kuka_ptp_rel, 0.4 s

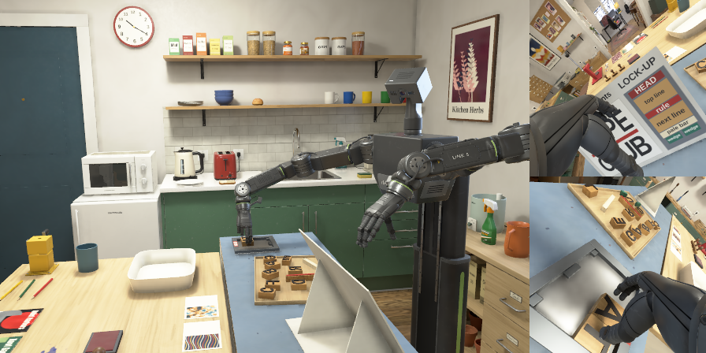R joints 71 50 -93 45 120 -67 -91, 549 -426 42, -6 -22 -97, 23 94 -23, 51, tips 12 7 105, 20 71 105, 5 71 105, -8 34 55, -18 33 49. L joints -20 108 14 106 88 -45 29, 512 415 271, 0 0 -100, -100 0 0, 81, tips 13 10 103, 18 -89 104, 3 -90 105, -11 -90 102, -24 -88 86. Torso joints 811. Base. Camera 1171 1290 610, -38 -91 -16, -92 38 -1

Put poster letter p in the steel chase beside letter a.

R: PTP_REL {A1 1.23, A2 6.47, A3 1.95, A4 14.97, A5 0.15, A6 6.30, A7 13.81}
R: GRIP(59.9)
L: PTP_REL {A1 0.04, A2 -0.05, A3 -0.02, A4 -0.01, A5 0.00, A6 -0.02, A7 -0.04}
